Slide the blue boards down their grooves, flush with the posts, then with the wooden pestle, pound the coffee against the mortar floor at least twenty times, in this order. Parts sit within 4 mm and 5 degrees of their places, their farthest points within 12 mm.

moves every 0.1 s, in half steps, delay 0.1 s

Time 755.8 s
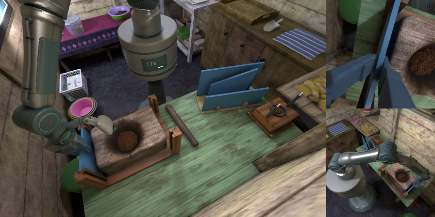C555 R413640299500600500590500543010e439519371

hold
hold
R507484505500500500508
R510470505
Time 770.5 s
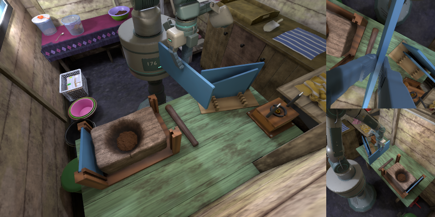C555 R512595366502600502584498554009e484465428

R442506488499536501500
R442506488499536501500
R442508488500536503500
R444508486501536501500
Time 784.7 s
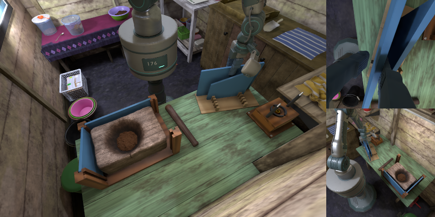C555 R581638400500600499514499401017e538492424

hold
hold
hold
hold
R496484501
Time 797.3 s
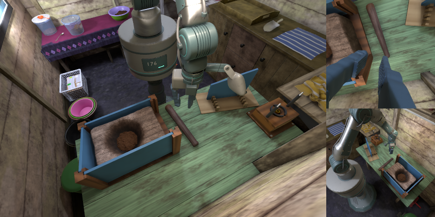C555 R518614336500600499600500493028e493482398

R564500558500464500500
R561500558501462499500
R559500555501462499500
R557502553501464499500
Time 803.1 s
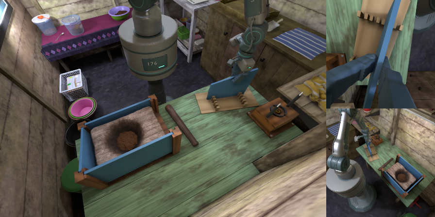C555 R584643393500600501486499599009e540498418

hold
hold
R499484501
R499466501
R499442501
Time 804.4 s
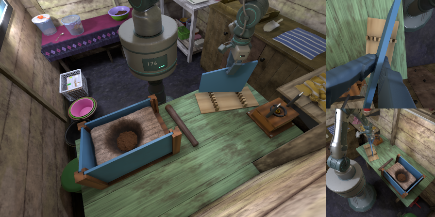C555 R566620383501600501506499600009e520480419

R413450452500530503500
R411450451500530503500
R410450450499530501500
R410450450499530501500
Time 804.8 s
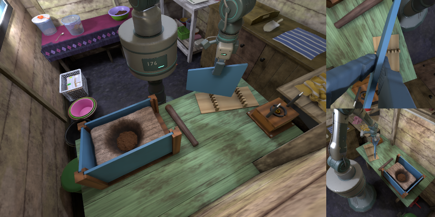C555 R548609372501600501528499596009e506474419

R410452450499532501500
R410454447499534501500
R410456447499536501500
R410458447499538501500
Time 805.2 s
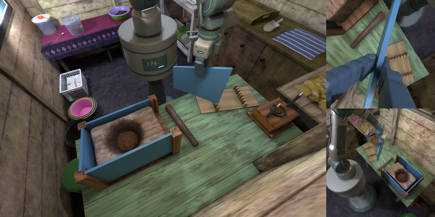C555 R528599361501600501551499586009e493469420

R413460447499538501500
R417464448499538501500
R420466449499538501500
R423466451500538503500
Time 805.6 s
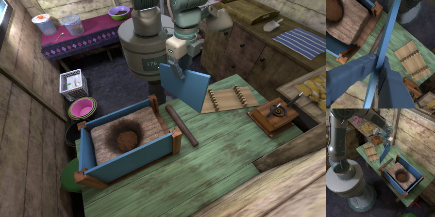C555 R510591349502600500573499568009e484468420

R427470453500536503500
R442478464499528501500
R460490474499518501500
R479506489499510501500
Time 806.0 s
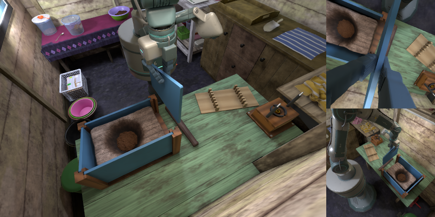C555 R494586340501600500588499547009e479468417

R493518498
R501512501
hold
hold
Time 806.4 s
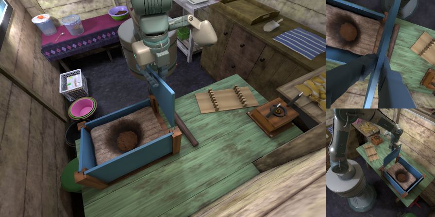C555 R492588338501600500590499543009e478469415

hold
R500498503
hold
R500500503
R499504501
R499506501
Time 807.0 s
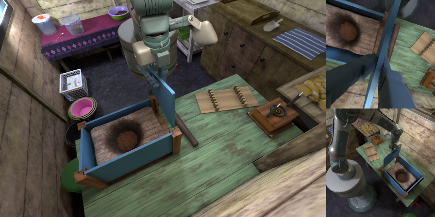C555 R492589338501600500590499543009e479470414

R500506503
R500506503
R500506503
R500506503
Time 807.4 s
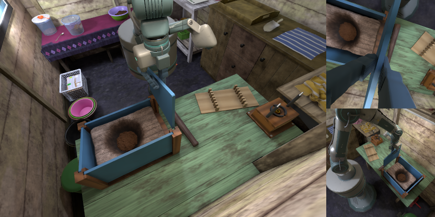C555 R492591338501600500590499543009e479470413

R501504501
R501502501
hold
hold
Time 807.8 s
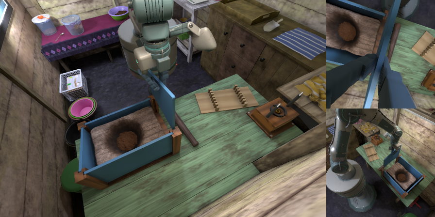C555 R492592337501600500590500543009e479470412

hold
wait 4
R501510501
R501526501
R501546499
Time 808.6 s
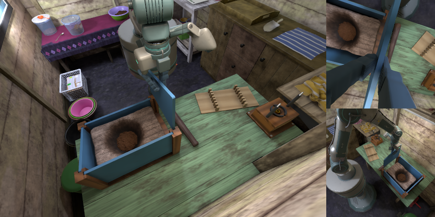C555 R492593337501600500590499543009e479471412

R501558499
R501548499
R500530500
R500518503
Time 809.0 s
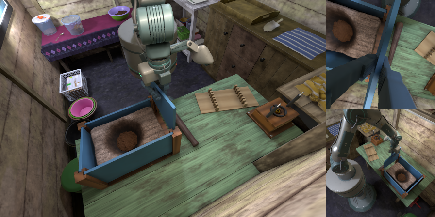C555 R492606337501600500590499543009e480475404

R500514503
R500512503
R499510501
hold
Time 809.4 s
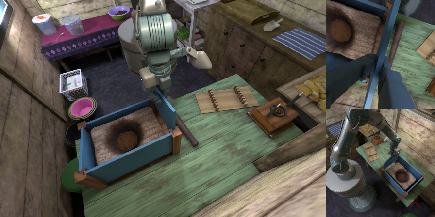C555 R492609337501600500590500543009e481476402

R500498503
hold
hold
R500508503
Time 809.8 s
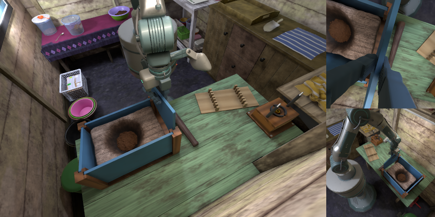C555 R492610337501600500590500543009e481477402

R500522503
R499542501
R500560503
R500570503
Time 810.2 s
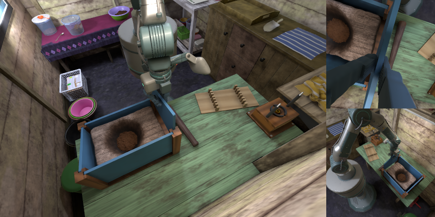C555 R492615337501600500590499543009e481479398

R500574503
R500570503
R500562503
R500544503
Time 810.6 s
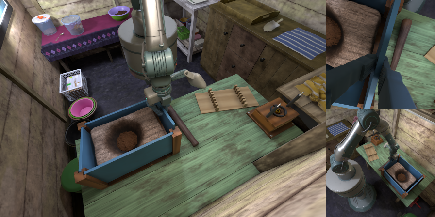C555 R492632337501600500590499543009e483488388

R500526503
R500514503
R500510503
hold
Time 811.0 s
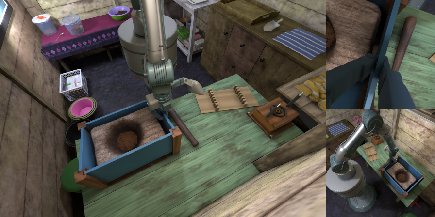C555 R492640337501600500590500543009e484493384

R500500500
hold
hold
R500498503
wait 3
R499498501500500500511
hold
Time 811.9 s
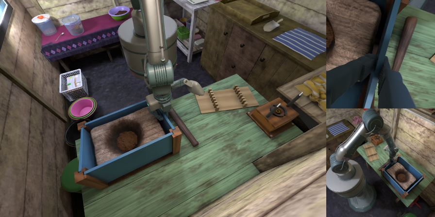C555 R492640337501600500590500543009e484493383

hold
hold
hold
hold
R504488504
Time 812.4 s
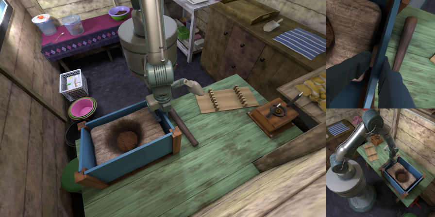C555 R492640336501600500590500543020e484493383

R508474506
R507446505
R506420503500500500540
R520410501503498500500
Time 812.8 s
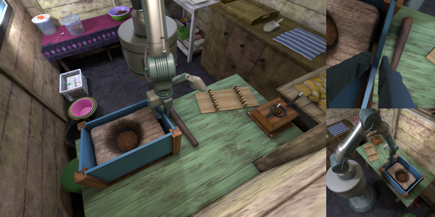C555 R494632337501600500590500543020e484489387

R540418499506496503500
R570438493510496505500
R591462490511494506500
R600490484512492508500
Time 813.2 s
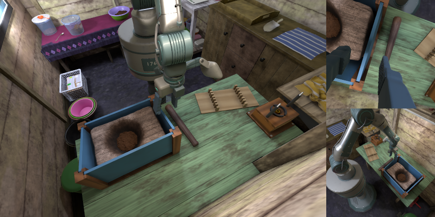C555 R505617336498600504589500545060e487482396

R600514482514492506500
R587540482513494505500
R567562484508494503500
R539584492504496502500
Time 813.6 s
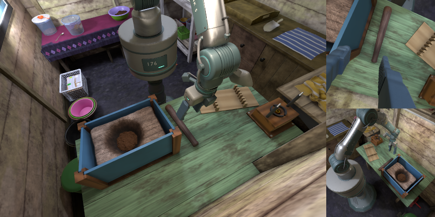C555 R525622332492599513587500550060e501492389

R516598499
R501606501
R497606503
R497598503
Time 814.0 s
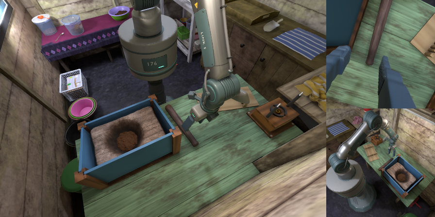C555 R529644331491598515586500551060e508507380

R497586503
R497562503
R499536501
R499514501
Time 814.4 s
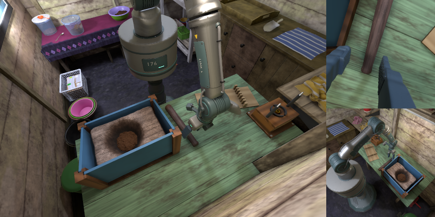C555 R529661331491598515586500551060e511521374

hold
hold
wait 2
R496498501
hold
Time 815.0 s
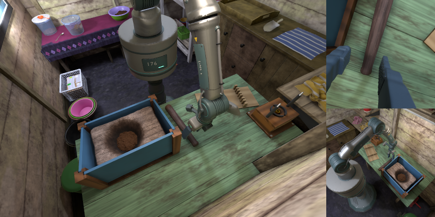C555 R529662331491599514586500551060e511522373

hold
hold
R499504501
R499516501
R497530500
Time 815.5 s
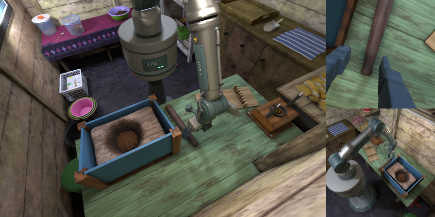C555 R529663331491599515586500551060e511522373

R494540497
R492546497500500500500
R492544497
R492532497
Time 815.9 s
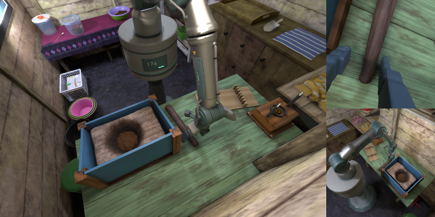C555 R528674330491598515586500551060e511532369

R494520500
R497508500
hold
hold
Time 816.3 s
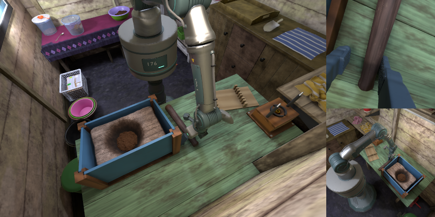C555 R527677329491598515586500551060e511535368

R497498503500500500460
R497498503500500500460
R499498501500500500460
R499496501500500500460
R499496501500500500469
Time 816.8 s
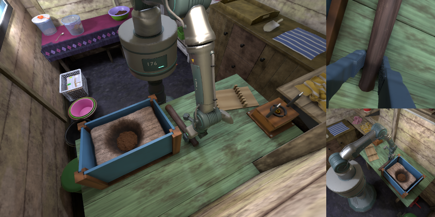C555 R527677330491598515586500551031e511535368

hold
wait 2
R500484503
R499466501
R499438501
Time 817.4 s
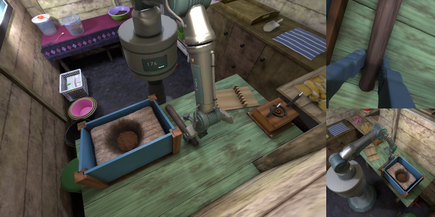C555 R527677330491599515586500551031e511534369

R499412501
R496396501501498499500
R489390502500498497500
R481390503499498496500
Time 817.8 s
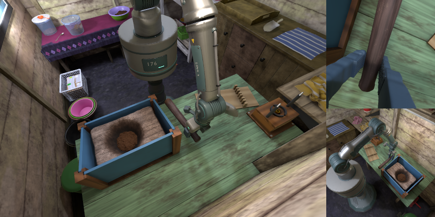C555 R527660329492599514586499552031e509520373

R474390505496496493500
R466394504492494488500
R456398505489494485500
R446402506488492484500
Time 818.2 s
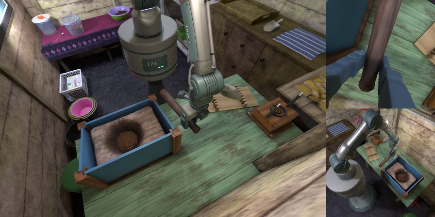C555 R522637330499600509584496555031e500500382

R439408507485490481500
R433416510484488477500
R427422510483488475500
R425430510483488475500
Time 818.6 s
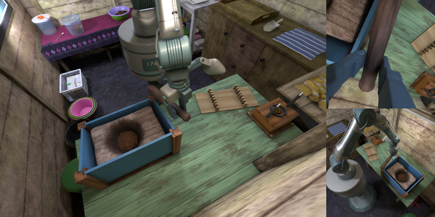C555 R507615332518598495577489563031e481479399

R426436508483486475500
R430444507481486474500
R433448504480486475500
R438452503480486475500
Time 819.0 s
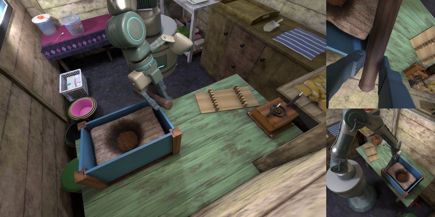C555 R493603332537592484569485571031e470473406

R442456499481486474500
R445462496481486474500
R447464492480488475500
R449468492480488475500
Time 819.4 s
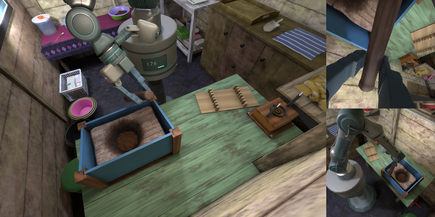C555 R480594332557578475557483580031e458473409

R452472490480486472500
R457478485480486472500
R460482483478488474500
R461484484480488475500
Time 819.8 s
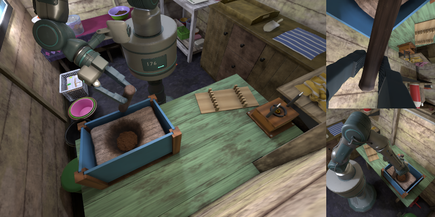C555 R469588328575560471545486588031e446478404

R461486484481488474500
R461486481480488472500
R460486480479488471500
R461484481478488474500
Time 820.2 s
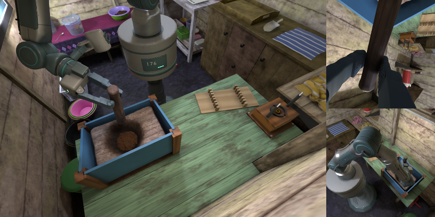C555 R459586324588538471534492594031e434489396

R467488484481490477500
R475504490487492482500
R485522495492496488500
R494528500495498494500
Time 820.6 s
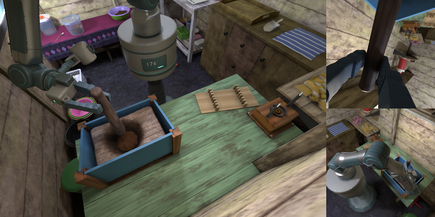C555 R451585320595518476525500597031e425502389

R501526501
R503514503
hold
hold
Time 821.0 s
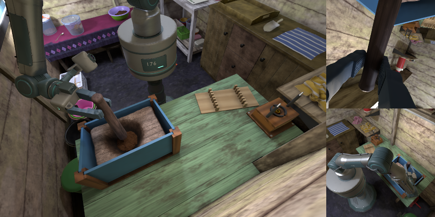C555 R451590320596515476524501597031e422508386

hold
hold
R504496504
R507496505
hold
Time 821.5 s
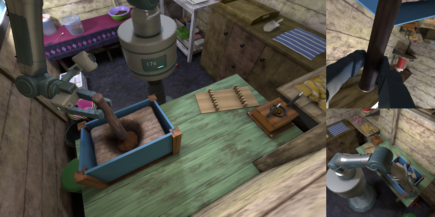C555 R451590320596515476524501597031e422508386

hold
hold
R504576504
R508644506
R508612503
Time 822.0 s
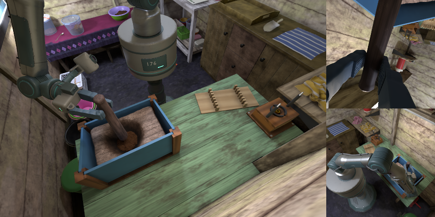C555 R451596320596516476524502597031e421512384

R506520503
R504426504
R501368501
R501464504
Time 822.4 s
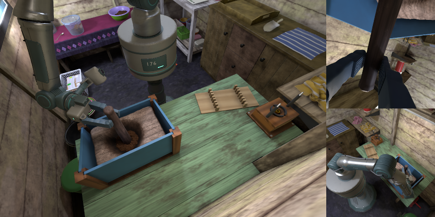C555 R452604320596514475525501597031e420517382

R504604507
R500616500
R500542500
hold
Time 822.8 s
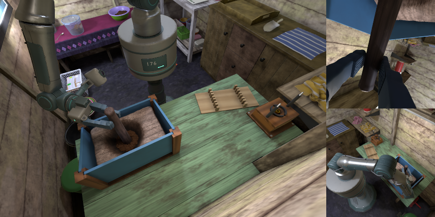C555 R452609320596512476524502597032e419523380

hold
hold
R500512503
hold
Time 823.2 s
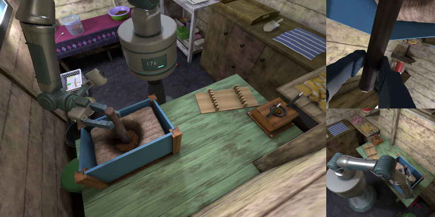C555 R452609320596513476524502597031e419522380

hold
R497422506501500499500
R493360507502500496500
R495456510
